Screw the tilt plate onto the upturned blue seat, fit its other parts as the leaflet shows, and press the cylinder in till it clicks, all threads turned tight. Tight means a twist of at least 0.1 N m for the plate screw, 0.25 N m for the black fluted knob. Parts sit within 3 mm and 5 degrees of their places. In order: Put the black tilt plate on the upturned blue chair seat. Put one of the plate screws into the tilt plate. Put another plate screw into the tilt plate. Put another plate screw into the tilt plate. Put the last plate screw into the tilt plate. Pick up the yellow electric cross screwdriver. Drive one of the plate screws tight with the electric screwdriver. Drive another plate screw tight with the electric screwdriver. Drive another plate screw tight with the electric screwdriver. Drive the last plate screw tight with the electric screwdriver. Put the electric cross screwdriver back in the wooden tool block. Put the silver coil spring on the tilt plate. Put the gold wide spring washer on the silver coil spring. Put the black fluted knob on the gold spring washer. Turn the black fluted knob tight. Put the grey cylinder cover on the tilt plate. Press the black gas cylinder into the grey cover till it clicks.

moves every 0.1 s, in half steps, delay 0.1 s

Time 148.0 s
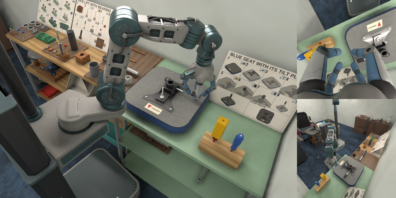C546 R555661417503600502516497599045t500468658i532500657m500532657r468500657e485583405

R415536590499462503500r499500500
R415538590499462503500
R415538590500462500500
R417540589500462500500
R417540589500464500500
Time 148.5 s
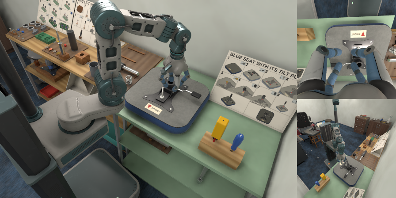C546 R533672440502600502482499598046t500468657i532500657m500532657r467500657e471581412

R417542589499464503500
R419542589499462503500
R419542589500462500500
R416542587500464500500
R416544587500464500500
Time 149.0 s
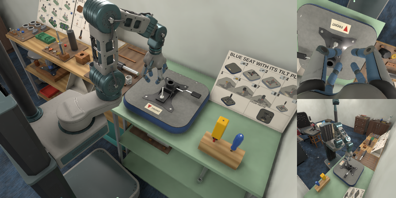C546 R513682462501600501453500588046t500468657i532500657m500532657r467500657e465581420

R419544589500462500500
R419544589501462502500
R420542584501464502500
R425540580500466500500
R433536572502470499500
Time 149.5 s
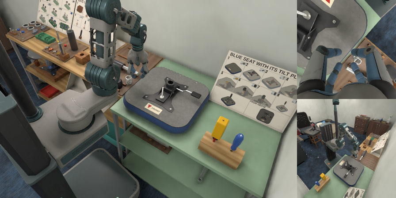C546 R489695487500600500424500566046t500468657i532500657m500532657r467500657e464582437

R442532562502474499500
R454526552500478500500
R463522541500482500500
R476514524
hold
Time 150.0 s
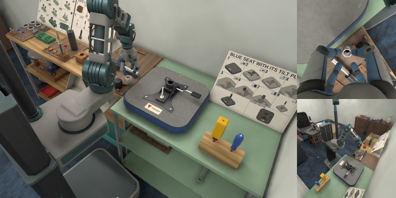C546 R477702501501600499413501549046t500468657i532500657m500532657r467500657e461586452

R500498500
hold
hold
R502520499
R502542499501498502500
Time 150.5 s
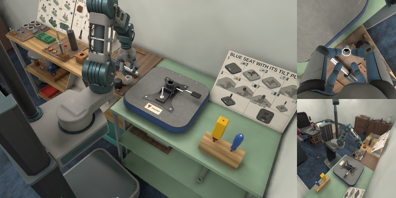C546 R476702502501600500412501548046t500468657i532500657m500532657r467500657e460586453

R502552499
R502548499
R500540500
R500532500
R500518500
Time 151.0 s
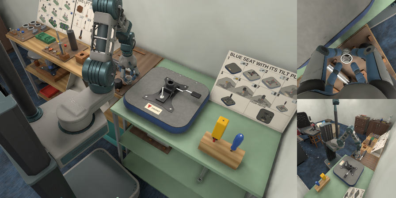C546 R476715502500600500412500548046t500468657i532500657m500532657r467500657e463590461

hold
hold
Rt500505500i495500500m500496500r504500500
hold
Rt500505500i495500500m500496500r504500500
Rt500505500i495500500m500496500r504500500
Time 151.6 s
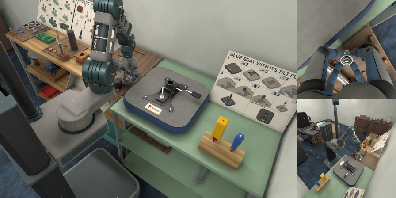C546 R476716502500600500412500548040t500471657i529500657m500530657r470500657e464591463

Rt500505500i495500500m500496500r504500500
Rt500499500i500500499m500499500r504500500
Rt500503499i496500498m500497499r503500499
Rt500506497i491500496m500492497r507500497
Rt500507497i490500496m500491496r508500496
hold
Rr507500497
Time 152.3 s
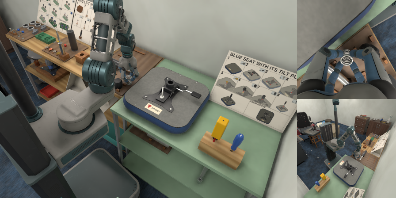C546 R476716502500600500412500548034t500474657i526500657m500527657r473500657e464591463

Rm500492497
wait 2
R500474500
R502446499500502500500
R515428487500510500500
R529424472500518500500t500506498i490500497m500491497r508500497
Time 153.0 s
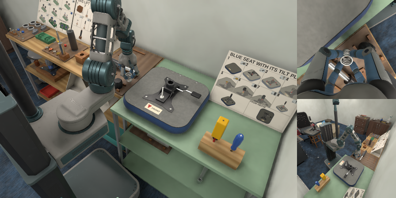C546 R476711502500600500412500548034t500474657i526500657m500527657r473500657e463589459

R549428455500528500500t500507497i489500496m500489496r510500496
R563438440500534500500t500508497i487500495m500488495r511500496
R571446433498536501500
R571448431498536501500
R573450431498536501500
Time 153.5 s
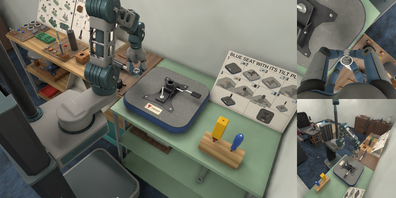C546 R491692487500600501429500571033t500475657i526500657m500527657r474500657e463582439

R573454431500536500500
R574456430500536500500
R574458430498536501500
R573464431498536501500
R570470436500534500500
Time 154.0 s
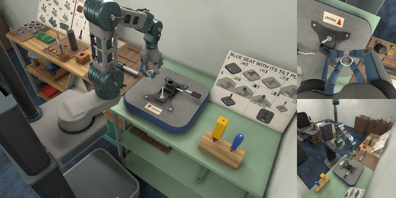C546 R510680469500600500456500590033t500475657i526500657m500527657r474500657e465581424

R562478443500528500500
R553488450500524500500
R540502462498520501500
R528514474497516499500
R513512488499508498500
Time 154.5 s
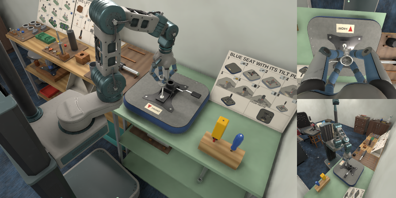C546 R524677456499600500478500598033t500475657i526500657m500527657r474500657e470581419

hold
hold
hold
R501500502
R500514500
R500538500
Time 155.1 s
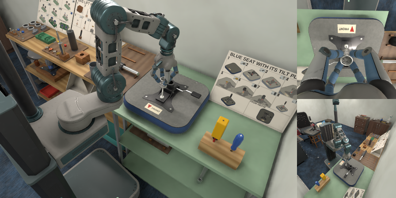C546 R525678455500600500480500598033t500475657i526500657m500527657r474500657e471581419

R499558498
R501566497
R499562498
R500552500
R500540500
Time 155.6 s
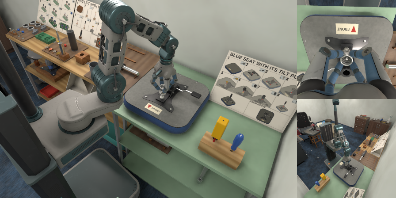C546 R525692454500600500480500598033t500475657i526500657m500527657r474500657e478582424

R500530500
R499518498t500504499i494500498m500494498r505500498
R500508500t500501500i499500500m500501500r499500500
Rt500498500i502500500m500502500r498500500
R500500500t500496500i504500500m500504500r496500500
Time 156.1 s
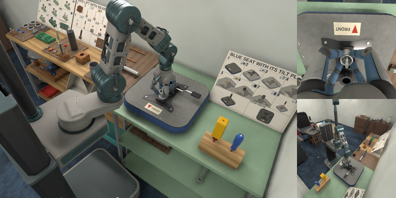C546 R525700455500600500480500598035t500474658i527500658m500528657r472500657e482584426

Rt500493500i507500500m500506500r494500500
Rt500494500m500505500r495500500
Rm500503500r497500500
Rt500499500
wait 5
R500502500
hold
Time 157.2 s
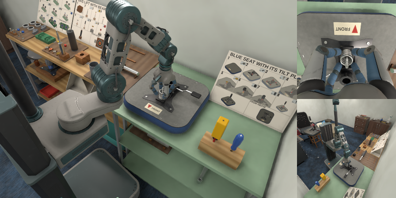C546 R525700455500600500480500598048t500466658i534500658m500533657r467500657e482584426

R500500500
hold
hold
R500470500
R500436500
R498408501500498500500
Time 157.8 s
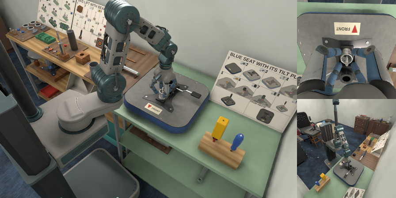C546 R525696455500600500480500598048t500467658i534500658m500533657r467500657e481583426

R491402505498494501500t500506500i494500499m500494500r505500500
R458426526498482501500t500511500m500490500r510500500e441492487
R421462550501470502500t500505500i494500500m500490500e439494500
R398498564501462502500t500505500i495500500m500495500r504500500e450498507
R397518564498462501500i496500500m500497500r503500500
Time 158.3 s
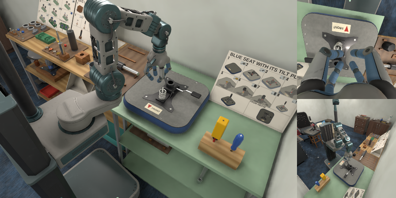C546 R514678462501600501465499594031t500474658i528500657m500525657r475500657e466580420

R398530564498462501500t500501500i499500500m500499500r501500500
R398534564501462502500t500504498i495500498m500494498r506500498
R398538564501462502500t500501500i497500500m500499500r501500500
R400540561500462500500t500503499i496500499m500496499r503500499
R402542561500462500500t500505498i493500497m500494497r506500497
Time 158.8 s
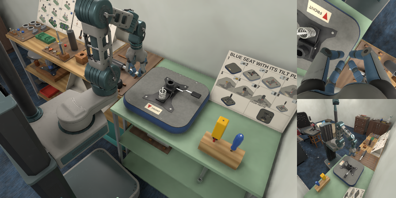C546 R487687478500600500435500576024t500478657i523500657m500521657r478500657e458580426

R402542562501464502500t500499501i500500501m500502501r499500501
R402542562501464502500
R402544561502462499500
R406544559502462499500t500499500
R411542556501466502500
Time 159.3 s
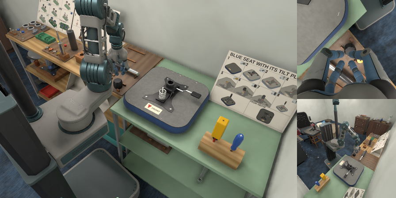C546 R461699495501600499413501550026t500477658i522500657m500522657r478500657e453582443

R420540551501470502500
R428536546502472499500
R441528538502476499500
R453522530503482501500
R474514517501490502500
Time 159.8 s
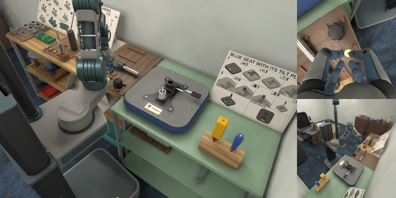C546 R442708507501600499404501526026t500477657i523500658m500523658r478500657e444586461

R491504505
hold
R502498499502500499500
hold
hold
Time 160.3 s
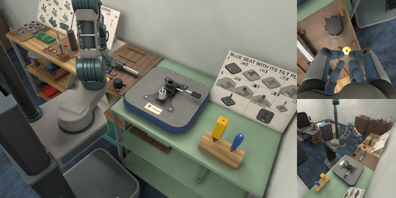C546 R440709508500600500403500523026t500477657i523500658m500523658r478500657e442588463

R500526500500502500500
R500550500
R500558500501502502500
R500550500
R501540497
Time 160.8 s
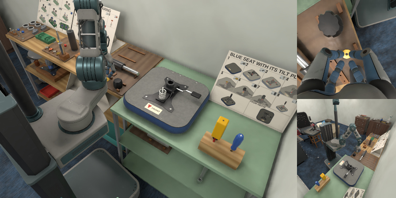C546 R440719508500600500403500525026t500477657i523500658m500523658r478500657e442591470

R500530500
R500516500
hold
Rt500504500i496500500m500495500r505500500
hold
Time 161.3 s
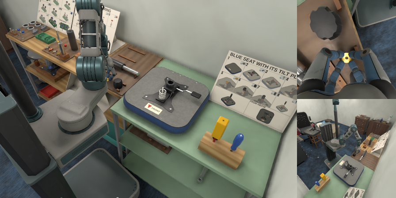C546 R440724508499600500403499525026t500478657i521500657m500522657r478500657e442595474

Rt500504500i495500500m500495500r505500500
Rt500504500i495500500m500495500r505500500
Rt500504501i500500499m500500499r501500500
Rt500502499i496500498m500495498r505500498
Rt500503497i493500496m500492496r507500496
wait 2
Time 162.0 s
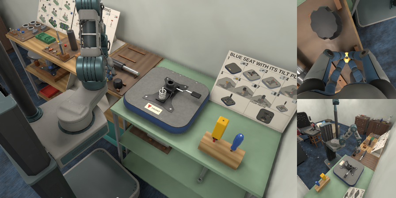C546 R440723508500600501403499525019t500482657i519500658m500520658r481500658e442594474

hold
R500486500
R500464500
R500436500
R505420496499502498500
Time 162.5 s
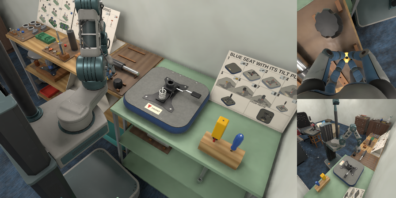C546 R440720508499600501403499525019t500482657i519500658m500520658r481500658e442593472

R531418480497510499500
R563426459498520501500
R589438444500526500500
R603450436498528501500
R607460433498528501500
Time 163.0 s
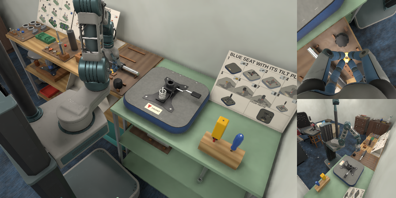C546 R454699500500600501408500538019t500482657i519500658m500520658r481500658e448583451

R609466432498528501500
R609470432498528501500
R609470432500528500500
R609472432500528500500
R609476432498526501500e523498461
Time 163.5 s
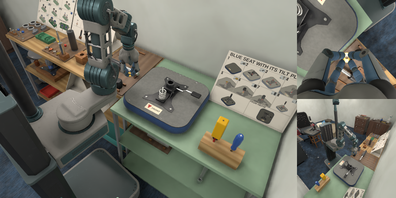C546 R479691484500600501419499558019t500482657i519500658m500520658r481500658e458581431

R609478432497526499500
R607480435499528498500
R602482436499526498500
R593486443498524501500
R579492452498520501500
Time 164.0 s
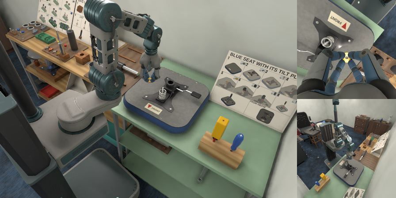C546 R508686466500600501435499576019t500482657i519500658m500520658r481500658e466581422

R568496457499516498500
R554502466499514498500
R541508477499512498500
R521508487
hold
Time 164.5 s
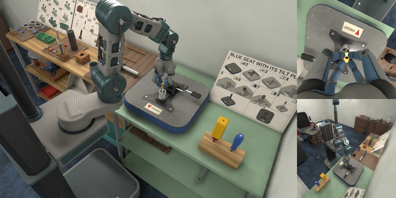C546 R525686455500600500448500585019t500482657i519500658m500520658r481500658e474582421

hold
hold
R501500502
R500504500
R500512500
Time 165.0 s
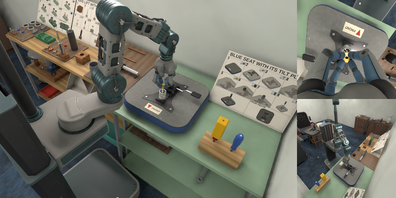C546 R525686455500600500448500585019t500482657i519500658m500520658r481500658e475582421

R499522498
R500530500
R500532500
R500528500
R500518500i494500497m500493497r506500497
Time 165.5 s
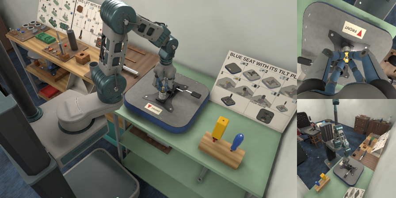C546 R525692455500600500448500585019t500482657i519500658m500520658r481500658e478582423

Rt500499500i498500498m500498498r502500498
Rt500495500i503500499m500502499r497500499
Rt500494501i505500500m500504500r495500500
Ri506500501m500505501r494500501
Ri504500501r496500501
